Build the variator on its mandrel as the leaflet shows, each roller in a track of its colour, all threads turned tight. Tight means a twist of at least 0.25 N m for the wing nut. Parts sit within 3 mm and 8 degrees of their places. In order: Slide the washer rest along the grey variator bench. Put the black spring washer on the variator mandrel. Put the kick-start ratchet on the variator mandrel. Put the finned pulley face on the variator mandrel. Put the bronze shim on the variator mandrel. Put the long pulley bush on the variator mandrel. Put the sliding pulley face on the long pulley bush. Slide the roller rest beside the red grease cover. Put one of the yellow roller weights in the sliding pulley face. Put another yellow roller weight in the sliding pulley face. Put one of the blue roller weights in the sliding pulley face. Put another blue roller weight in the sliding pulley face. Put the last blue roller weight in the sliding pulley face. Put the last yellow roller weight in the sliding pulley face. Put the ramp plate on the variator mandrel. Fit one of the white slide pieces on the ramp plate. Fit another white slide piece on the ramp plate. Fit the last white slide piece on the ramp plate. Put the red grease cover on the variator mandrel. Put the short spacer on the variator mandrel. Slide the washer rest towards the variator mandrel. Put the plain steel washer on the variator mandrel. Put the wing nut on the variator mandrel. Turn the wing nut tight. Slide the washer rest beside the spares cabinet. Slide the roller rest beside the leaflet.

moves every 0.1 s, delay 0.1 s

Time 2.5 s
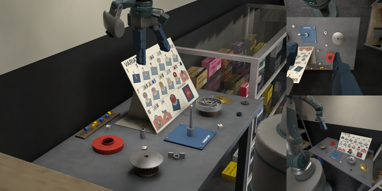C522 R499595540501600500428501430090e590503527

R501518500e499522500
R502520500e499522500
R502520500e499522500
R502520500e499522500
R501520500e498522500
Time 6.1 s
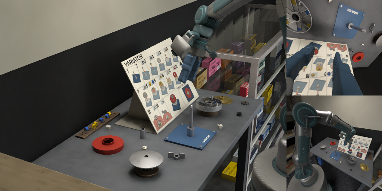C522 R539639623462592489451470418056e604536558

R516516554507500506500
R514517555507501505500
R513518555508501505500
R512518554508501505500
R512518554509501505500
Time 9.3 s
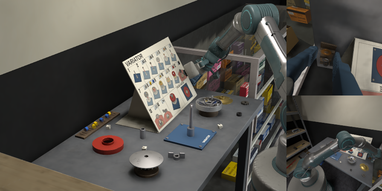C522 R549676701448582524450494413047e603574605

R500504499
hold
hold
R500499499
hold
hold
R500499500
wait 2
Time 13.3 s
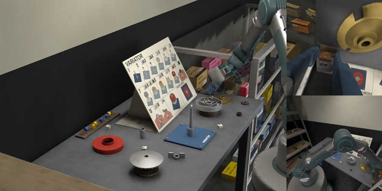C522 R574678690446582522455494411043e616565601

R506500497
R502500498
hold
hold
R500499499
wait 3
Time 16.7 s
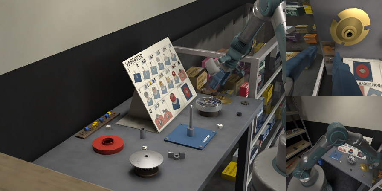C522 R579670687464588530428494431049e613556592

R503495499491532493500
R503495498489533494500
R502496497488534495500
R501496497487536496500
R500495497487537498500
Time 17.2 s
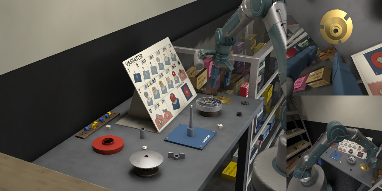C522 R580668687494597524401497489049e604558592

R499496497486537500500
R498496496486536502500
R493498500488532503500
R483500507493521502500
R473503514497511501500
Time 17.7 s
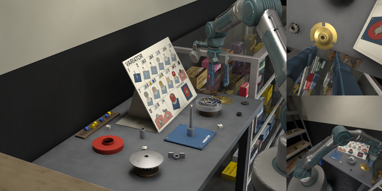C522 R579667687501600503411500546049e602566599

R468505518499504501500
R469506519500499501500
R472507518501493501500
R477505516501489500500
R484503512501488500500
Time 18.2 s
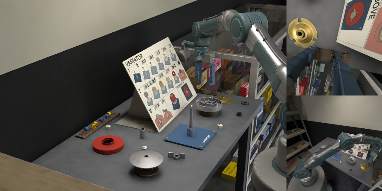C522 R564670697500600499414500551049e594583609

R490502507500490500500
R496500503
R499499500
R500498499501500501500
hold
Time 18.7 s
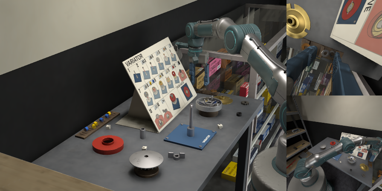C522 R559672701501600499408501539049e591593612

R501498498
hold
hold
hold
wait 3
R502504498500500500482
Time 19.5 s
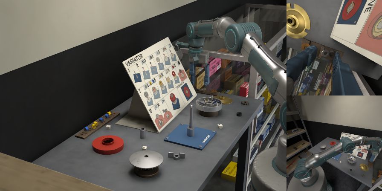C522 R559671701500600500408500539049e591592612

R503509498
R503511498
R501507499
R500504499
R500503499
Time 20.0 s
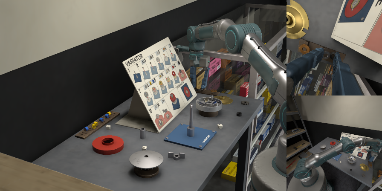C522 R560676701500600500408500539031e591593612

R500501498
hold
hold
R499499499
R497499500
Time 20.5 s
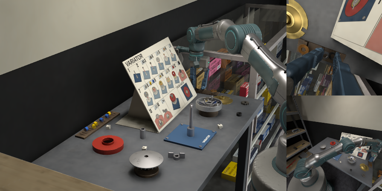C522 R560677701500600500408500539031e591593612

R497499500
R498499500
R499499499
hold
hold
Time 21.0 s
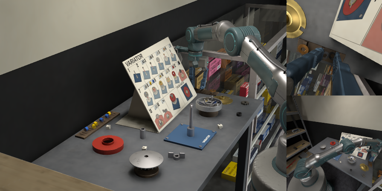C522 R559677702500600500408500539031e591595613

hold
R500496498
R501493498
R504489497
R507487495
R507487495
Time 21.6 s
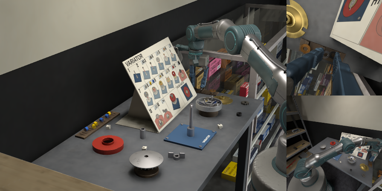C522 R560674701500600500408500539031e592592612

R505489496
R503493497
hold
hold
hold
R504497493500505500503
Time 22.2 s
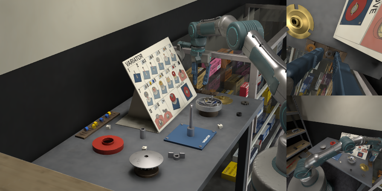C522 R562671700500600500408500539031e592589611

R510495487500511500500
R519492480501512500500
R526490476501510500500
R531489474500504500500
R530489477501495499500
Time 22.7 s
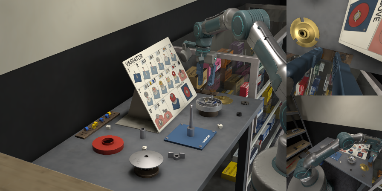C522 R569669693500600501415499552034e596576606

R520492485503481498500
R508495493506469497500
R501497497508462497500
R499497498509461498500
R499496498508461500500
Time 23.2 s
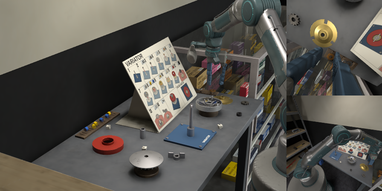C522 R577666687501600508401499517034e601564597

R498496499509462501500
R495498501513464504500
R490500503516467507500
R488501505517473510500
R488502506516478511500
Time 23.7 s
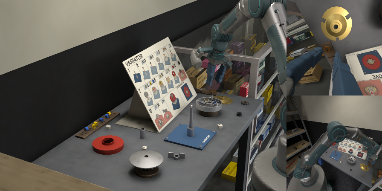C522 R574666688485596525412499452034e605556591

R489502506514480512500
R488502505513481512500
R488502505512481513500
R487501505512481514500
R485501507511482516500
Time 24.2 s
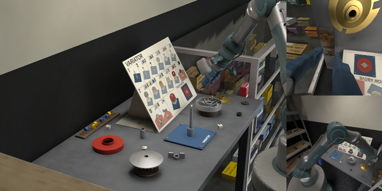C522 R568668691456582537436500423034e610556592

R481503509509483516500
R479504511507488513500
R479505511504494508500
R481504509503498505500
R485504507502499504500
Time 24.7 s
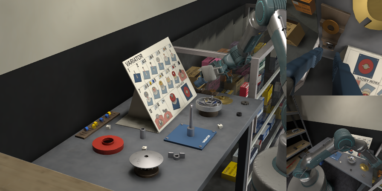C522 R559670697432565534456500410034e613567602

R492502504
hold
hold
hold
R500502499500500501500
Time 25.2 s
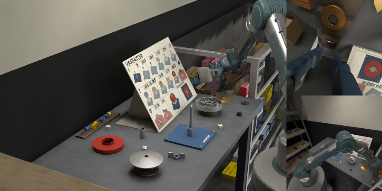C522 R556672699429562534457500410034e612570604

R500507499501500501500
R500509499501500501500
R500507499
R500505499500500501500
R499504499
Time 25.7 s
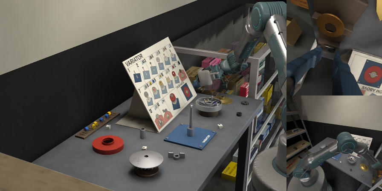C522 R555675699428561534457500410034e612572606

hold
hold
hold
R500499499500500500495
R500499500
hold
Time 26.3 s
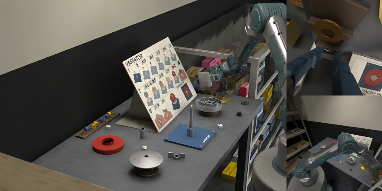C522 R555677699428560534457500410034e611573607

hold
R500498499
hold
hold
hold
R500499498500500500487
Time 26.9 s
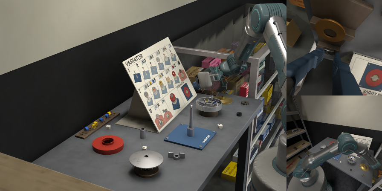C522 R555677700428560534457500410029e611574607

hold
hold
R500498499
hold
hold
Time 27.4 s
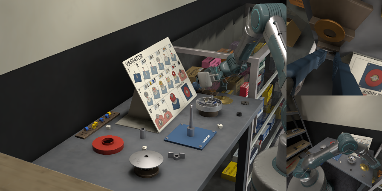C522 R555677700428560534457499410023e611574607

R500498499501500500492
hold
R500499498500500500500
hold
hold
R500496499
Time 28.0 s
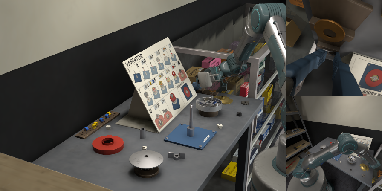C522 R555677699428560534457500410022e611574607

R500494498
R500491498
R500490498
R500490498
R500491498
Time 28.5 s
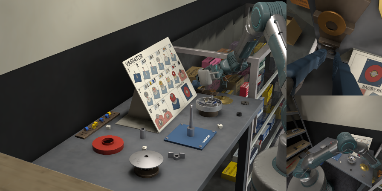C522 R555674699428560534457500410022e612572606

hold
R500496499
hold
hold
R507492495
R514486490
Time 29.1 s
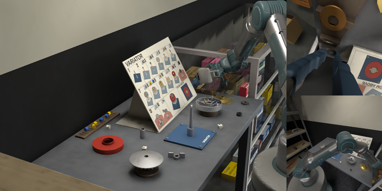C522 R555672699428560534457500410022e612571605

R522480483500497498500
R527479475498494496500
R530478464497491492500
R531478454496487490500
R523479446496485489500
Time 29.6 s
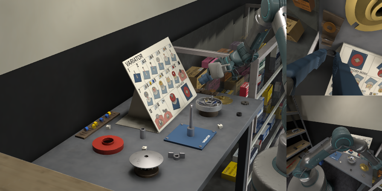C522 R568663687430566527465501406022e619557594

R512481442496486491500
R497482438497487494500
R486483436498488496500
R480484436498489497500
R479484437498490498500
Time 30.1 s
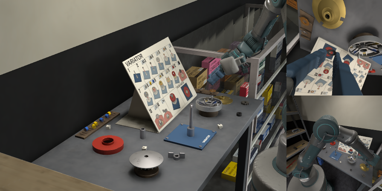C522 R569653657434574509487500401022e617543575

R480484437498490498500
R480484437499490498500
R479484437499490498500
R479484437499490499500
R480484437498490499500
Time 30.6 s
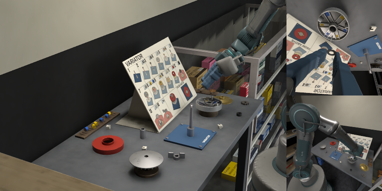C522 R559646628436577498501499400022e615535558

R480484437498490498500
R479487438499489498500
R478491441499489499500
R478497446499491500500
R479501453499492500500
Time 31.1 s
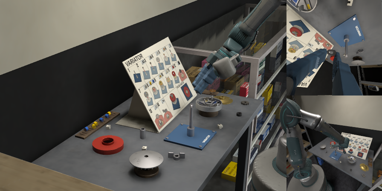C522 R547640598440579487518497402022e616529538

R484502464499494500500
R489502476499496500500
R495501488
R498500496500499501500
R500499499
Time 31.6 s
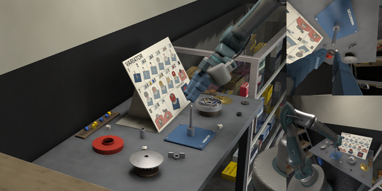C522 R540641582441579481527496404022e616529533

hold
R501500499
R501505499
R501510500
R501512500
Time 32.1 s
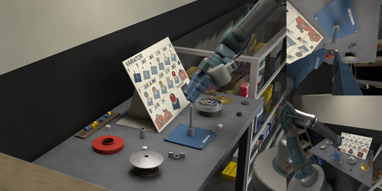C522 R540642582441578481527497404022e616529533

R501511500
R501511499
R500512499
R500521499
R501531499
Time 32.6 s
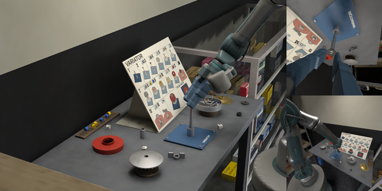C522 R540647582440578481527498404023e613529537

R501533499
R502532499
R502526499
R501519499
R501512499
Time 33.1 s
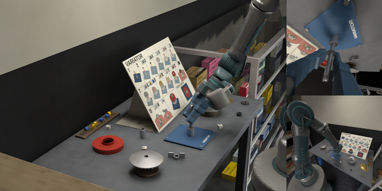C522 R540664582440578480527497404023e605533550

R501508499
R501503499
hold
hold
R501499499500500500510
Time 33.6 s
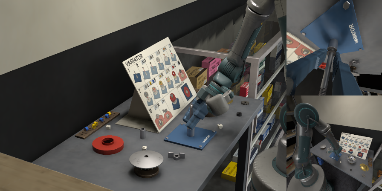C522 R540668582441578481527497404023e603535554

R501499499500500500505
hold
hold
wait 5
R501499500
hold
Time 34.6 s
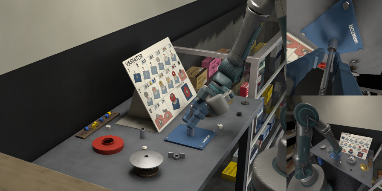C522 R540668582441578480527497404028e603535554

hold
hold
R500492499500500500509
R500483498
R501469498
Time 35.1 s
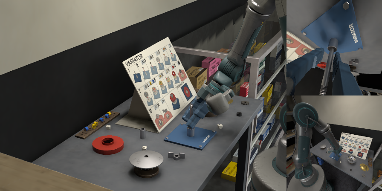C522 R540666582441578480527496404036e604534553

R501459499
R501453499
R502455502
R513468515500500498500
R526484530500500496500
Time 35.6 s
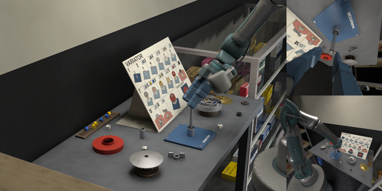C522 R541645583441579481527497404037e614529537

R535499540500500496500
R538507543501500495500
R540511544501501494500
R540511545502501494500
R540512545502501494500
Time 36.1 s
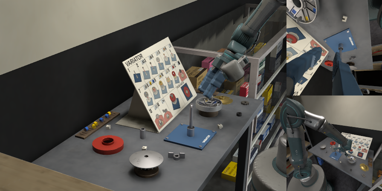C522 R559646603448583481526495404037e615531544

R540512544502501493500
R540513544501501492500
R539514544501501491500
R539515544502502491500
R539516543502502491500
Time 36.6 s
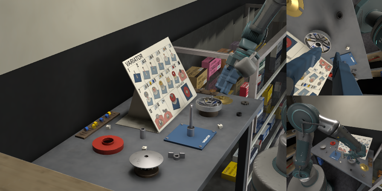C522 R582653629459590484524493403037e617537564

R540517543502502490500
R539518543502502488500
R539520542502503487500
R538523541503504485500
R534527536503505483500
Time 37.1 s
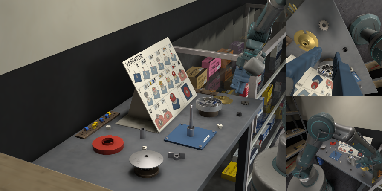C522 R601662648475596486518491402037e620544577

R528528529503505482500
R518524518502504484500
R510517509502503487500
R504509502
hold
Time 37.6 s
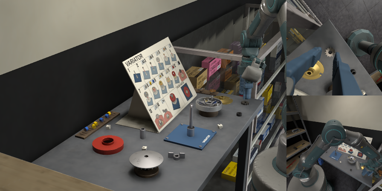C522 R611673659500599490509490401037e618552589

hold
hold
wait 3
R499499498
hold
hold
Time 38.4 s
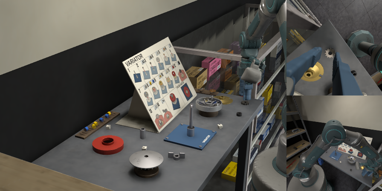C522 R611674659501600490509490401037e617553589

hold
R501503496
R501507494500500499500
R500511495
R500512497
R500510498
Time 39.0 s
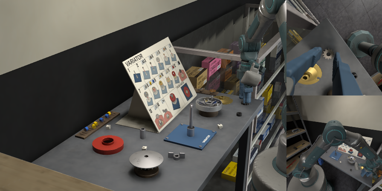C522 R611678658501599490509490401037e617553589

R500506498
R500502498
hold
hold
R500500499500500500490
R500500499500500500490
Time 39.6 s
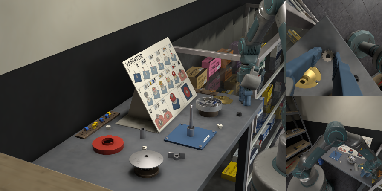C522 R611680658501600490509490401037e617554591

R500500499500500500490
R500500499500500500490
R500500498500500500490
R500500498500500500490
R500495498500501500490
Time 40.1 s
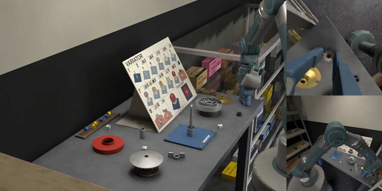C522 R611680658501600490509490401032e617554591

R499486497
R493476490500500500500
R483471479
R474472469
R468475462
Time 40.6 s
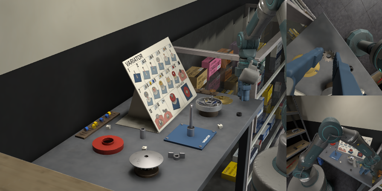C522 R607671652501600491508490401032e616549585

R465477459
R464478458
R464479458
R464479457
R464479457
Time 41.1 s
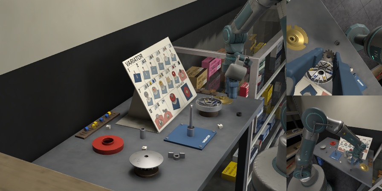C522 R588660632502600491508491401032e610539567

R464479458
R464479458
R464478457
R464478457
R464479458
